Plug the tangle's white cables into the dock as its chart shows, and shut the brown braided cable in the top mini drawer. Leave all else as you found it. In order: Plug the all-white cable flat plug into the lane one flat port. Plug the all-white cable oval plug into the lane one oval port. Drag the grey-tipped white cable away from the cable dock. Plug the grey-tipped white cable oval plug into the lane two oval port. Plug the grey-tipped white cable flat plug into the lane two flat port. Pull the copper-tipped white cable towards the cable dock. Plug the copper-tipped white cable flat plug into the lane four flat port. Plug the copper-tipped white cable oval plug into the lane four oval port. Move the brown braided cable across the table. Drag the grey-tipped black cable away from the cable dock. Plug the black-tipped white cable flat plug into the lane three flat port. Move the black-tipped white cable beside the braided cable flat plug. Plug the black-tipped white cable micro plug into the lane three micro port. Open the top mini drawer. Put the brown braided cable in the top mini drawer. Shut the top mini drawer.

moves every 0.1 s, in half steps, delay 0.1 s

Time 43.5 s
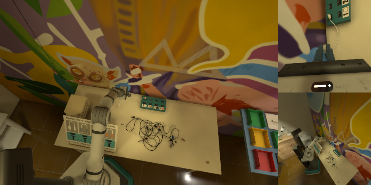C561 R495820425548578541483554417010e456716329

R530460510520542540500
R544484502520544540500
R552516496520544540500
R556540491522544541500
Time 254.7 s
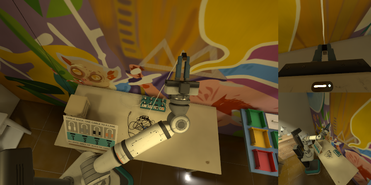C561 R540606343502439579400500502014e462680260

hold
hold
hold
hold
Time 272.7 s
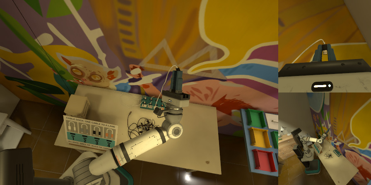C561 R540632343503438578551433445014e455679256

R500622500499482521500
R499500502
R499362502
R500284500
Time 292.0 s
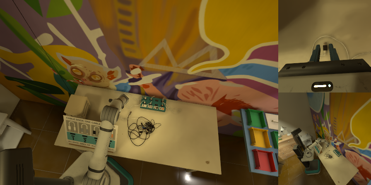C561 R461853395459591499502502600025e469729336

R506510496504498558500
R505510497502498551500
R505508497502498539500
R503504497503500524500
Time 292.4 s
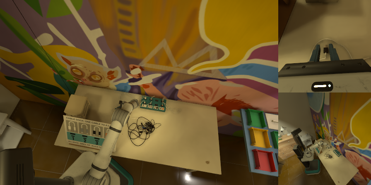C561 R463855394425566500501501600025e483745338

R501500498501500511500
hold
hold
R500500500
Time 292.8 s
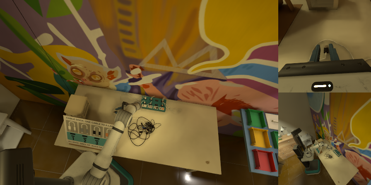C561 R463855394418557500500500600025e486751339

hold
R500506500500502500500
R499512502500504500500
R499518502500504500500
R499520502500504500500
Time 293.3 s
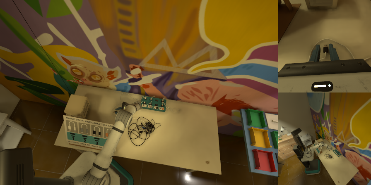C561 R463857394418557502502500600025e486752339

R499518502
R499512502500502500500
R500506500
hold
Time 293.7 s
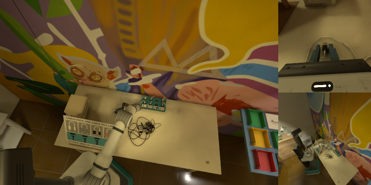C561 R463861395418557503504500600025e486755340

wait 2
R500502500
R500506500
R500508500
R500508500
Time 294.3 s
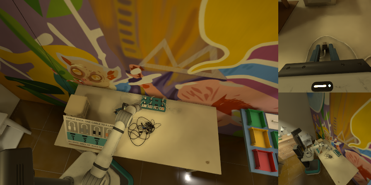C561 R463861395418557503504500600025e486755340

R500500500
hold
hold
hold
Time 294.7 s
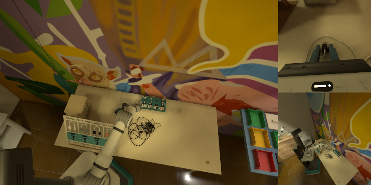C561 R463862395418557503504500600025e487756340

hold
hold
R500500500500500500475
hold
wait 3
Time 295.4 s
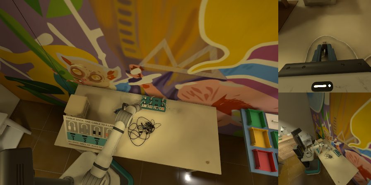C561 R463862395418557503504500600015e487756340

hold
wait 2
R498488499501498496500
R501474498504494493500
R503452497510488489500
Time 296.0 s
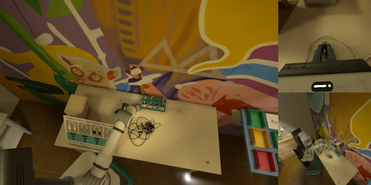C561 R463861395418558503504500600014e486754340

R507434498513484485500
R516418495515480482500
R528410492516476478500
R541406491518476477500
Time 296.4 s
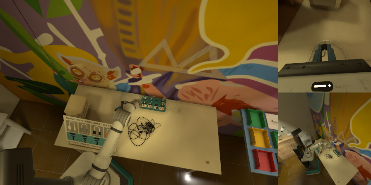C561 R465848394425566500492491599014e483741336

R553410488518476477500
R563418487518474477500
R571428488518474477500
R582444489518476477500
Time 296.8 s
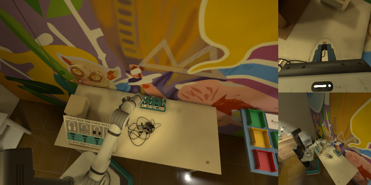C561 R476828392438578498471480594014e481724327

R592458491519476475500
R602474492519474475500
R609484490518474477500
R613490491518476477500
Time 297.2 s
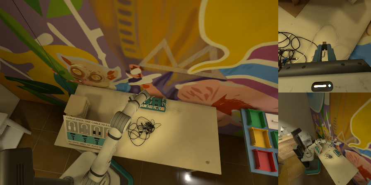C561 R496819390453588500450474583014e484718321

R613490491519476475500
R610492492519476475500
R610494499519476475500
R607502508519476475500
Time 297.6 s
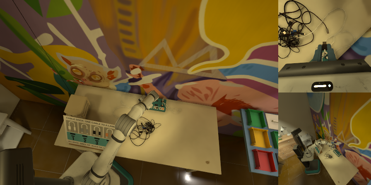C561 R521816388469595506432473568014e491718317

R602510522519476475500
R597520539519476475500
R590532551519476475500
R578542562521476475500
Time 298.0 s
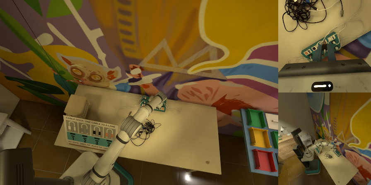C561 R543818393485598515416479550014e498724317

R565548570521476475500
R548554577521476475500
R532562580520478477500
R517566575518480479500
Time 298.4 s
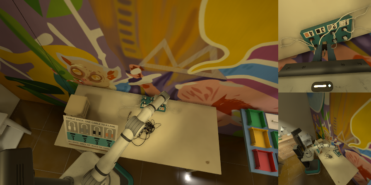C561 R558828407498596528406489531014e503740323

R508564566516482482500
R501556549513488487500
R500546532509492491500
R499530516
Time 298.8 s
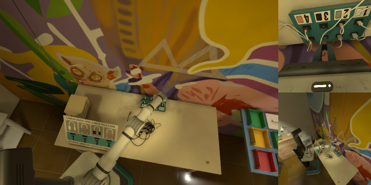C561 R561841420506592538402499518014e504755329

R496518505
R497506501
hold
hold
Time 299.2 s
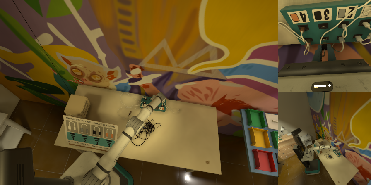C561 R561846423507591541401501516014e504758330

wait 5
R498508499498500499500
R499516497498502499500
R500516500
R500510500
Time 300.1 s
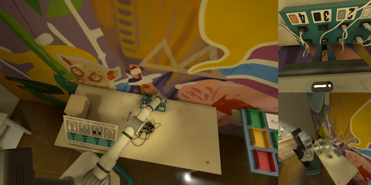C561 R560848422507591540401501517014e504759330

R500506500
R501506498
hold
hold
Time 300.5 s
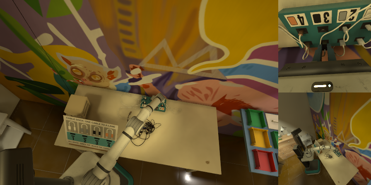C561 R561850423508591540401501517014e504761330

hold
R498500499
R498502499
R500502500498500499500
hold
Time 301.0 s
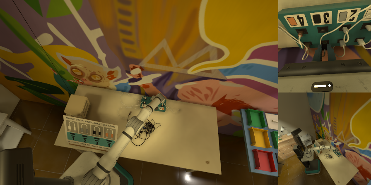C561 R560850423508591540401501517014e504760330

hold
R499502497
hold
hold
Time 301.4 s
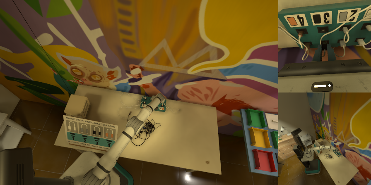C561 R560850423508591540401501517014e504761330

R499504502
R499504504
R497504503
hold
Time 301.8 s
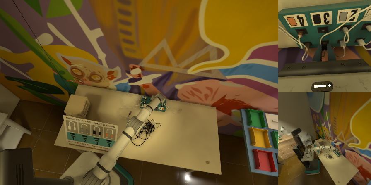C561 R560850423508592539401501517014e504762331

R497502503
R495502503
R497504503
R497506503
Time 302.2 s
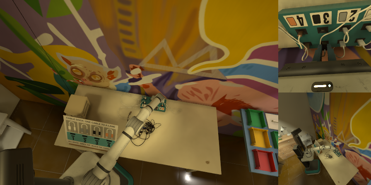C561 R560850423508592539401502517014e504761331

R499508502
R501508503
R501508503
hold
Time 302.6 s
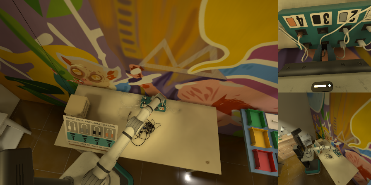C561 R560851423508592539401501517014e504762331

hold
R501508503
R501512503
R501516503
R501520503
R501522503
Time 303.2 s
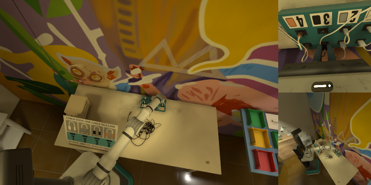C561 R560851423508592539401501517014e504763331

R501524503
R499520502
hold
hold
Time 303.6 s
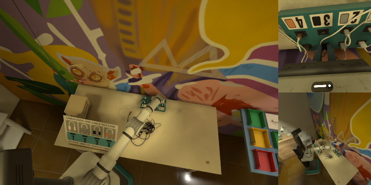C561 R560853423508591540401501517014e504764331

R499512502
R499506502
R499504502
hold
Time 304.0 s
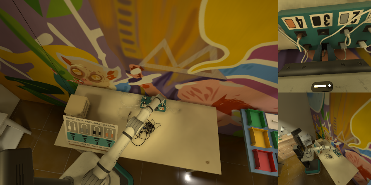C561 R560853423508592539401501517014e504763331

R499502502
hold
hold
R499500502
hold
R499498502
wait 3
R499496502
hold
hold
R499498502502500501511
hold
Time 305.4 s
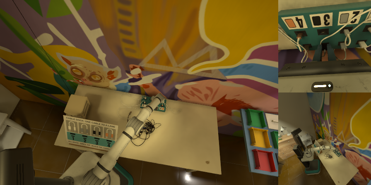C561 R560853423508592539401501517014e504763331

hold
hold
hold
hold
hold
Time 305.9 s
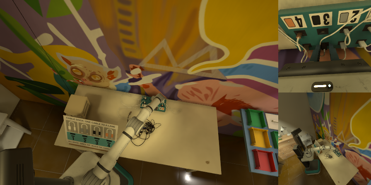C561 R560853423508592539401501517025e504764331

hold
R499490497
R498480493
R498462487498498499500
R494450479494496498500
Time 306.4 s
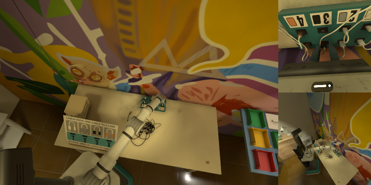C561 R560850422508592539401501517025e504761330

R486438466489490494500
R478434453480482489497
R470438439471474486500
R462448430461468483500
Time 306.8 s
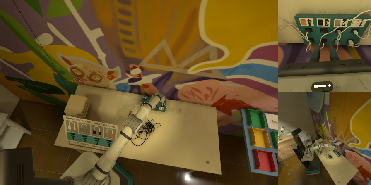C561 R557836414510595530401508506024e501746327

R453462427456464481500
R446476427454462478500
R439494431454462478500
R432506433454462480497
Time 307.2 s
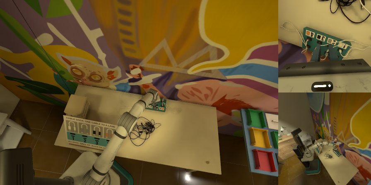C561 R547829398520598504405520475022e492731325

R427514435454462478500
R426518437454462478500
R429524442454462478500
R437534447454462478500
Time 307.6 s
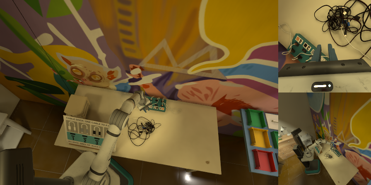C561 R532832384538591481421521443019e480723327

R450546454454464478500
R463556460456464479497
R474560470461468483500
R484556480469472485500
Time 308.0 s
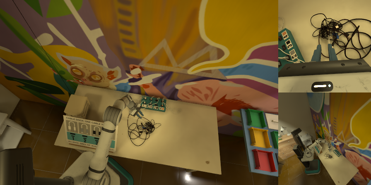C561 R522843375559574467442509419019e471728334

R492542487478480490500
R496528492485488493500
R499514496
hold
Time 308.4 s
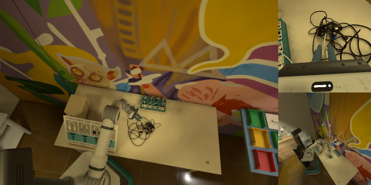C561 R520851372568564465454500411016e467737340

R498498499500500500500
hold
R500500500
R504502499494506504500
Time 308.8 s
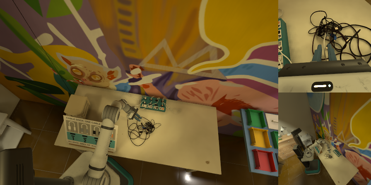C561 R520851372568564465454500411016e467738340

R509504497488512511500
R516506497480520521500
R519508494473528529500
R522508492468532532500
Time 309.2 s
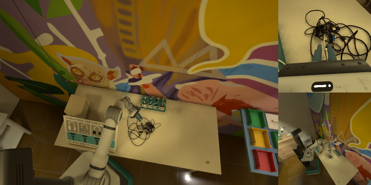C561 R522852372556566450445485418016e471742341

R522510492468532532500
R518510489474526527500
R516510484481518519500
R513510481491510509500
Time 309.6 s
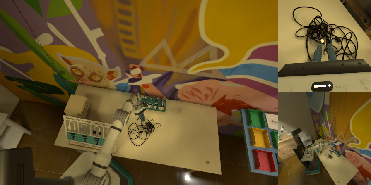C561 R527855370528562427436456437016e481760343

R511512480497504503500
R508510484
R504506489
hold
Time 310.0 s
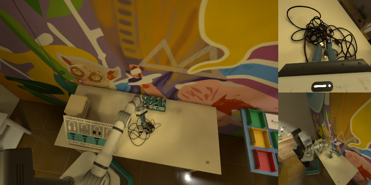C561 R529857366524561425435452441016e485765342

hold
hold
R501500496
R504500495500500500484
R504498495
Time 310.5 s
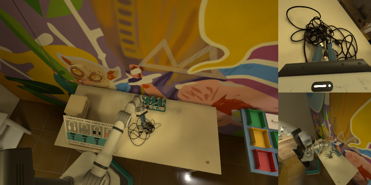C561 R529857365525561425435452440016e485764342

R501498498
hold
hold
hold
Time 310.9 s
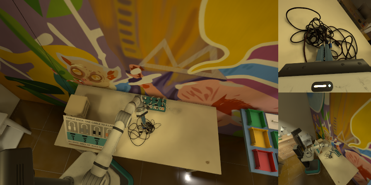C561 R529857365525561425435452440002e485764342

R502500501495498496500
R503500503492494493500
R500504506491492491500
R497502509489492488500
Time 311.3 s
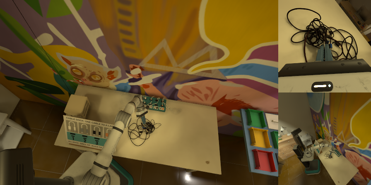C561 R530857365527558423435452441002e484766343

R494504513491492491500
R492504516494494494500
R491504520497498497500
R488502523
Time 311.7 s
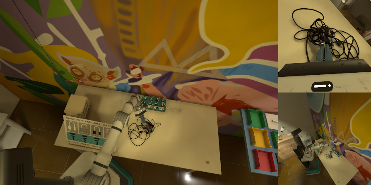C561 R529858368535551421435453440002e481772345

R491500516
hold
hold
hold
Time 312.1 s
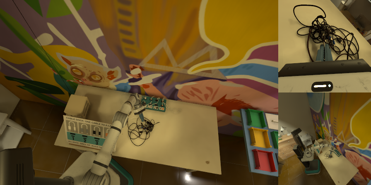C561 R527858371536550421435453441002e479776346

hold
hold
R503498497511500491500
R504498493525500481500
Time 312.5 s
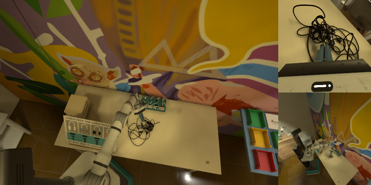C561 R527858371535550421435453441002e479776345

R503496491530502479500
R503496492530502479500
R504496495530502480500
R502494494530502480500
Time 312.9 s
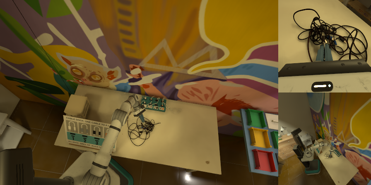C561 R528858370543559432429476434002e479761344

R504494495530502479500
R504496495530502479500
R504496495530502479500
R503494497530502479500
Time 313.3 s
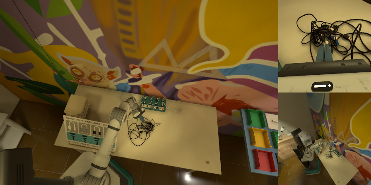C561 R529857369552566446426503432002e477749342

R503494497530502480500
R503496497530502480500
R503496497530502479500
R503494499530502479500
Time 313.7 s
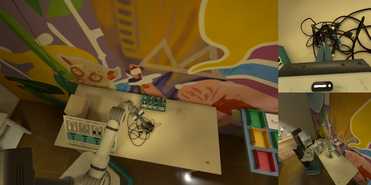C561 R530856368562568460428529437002e475741339

R503494499530502479500
R504494499528502478500
R504496499528502478500
R502496501528502480500
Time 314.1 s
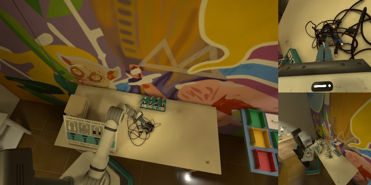C561 R530855368572564475434554448002e473736338

R500496500518502489500
R500498500
R500500500501500498500
R500500500
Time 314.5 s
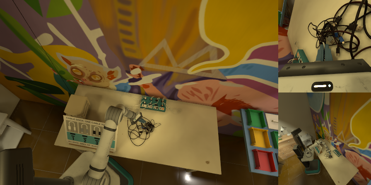C561 R531854368578561483439566456002e472736338

R500498500500500500500
hold
hold
hold
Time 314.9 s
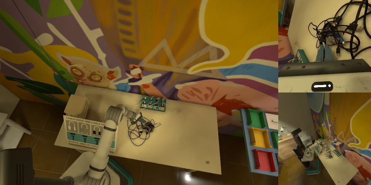C561 R531854368578560483439566456002e472736338

R504498499500504500500
R509496497500510500500
R516492497500518500500
R522488499500524500500
